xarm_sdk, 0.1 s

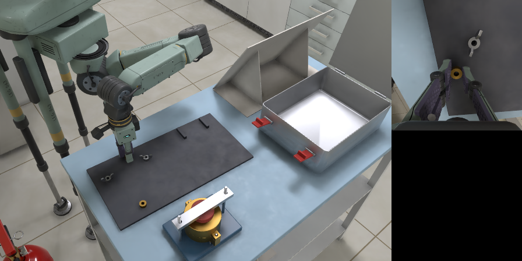R 486 -158 32, 0 0 -100, 86 -51 0, 18. Base. Camera 1025 -643 862, -36 59 -72, 85 53 1
arm.set_servo_cartesian([486.0, -157.9, 32.1, 179.8, 0.0, 59.1])
arm.set_gripper_position(126)
base.move(0.0, 0.0, 0.0)

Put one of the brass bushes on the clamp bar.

arm.set_servo_cartesian([488.8, -158.6, 66.1, 179.9, 0.0, 59.1])
arm.set_gripper_position(88)
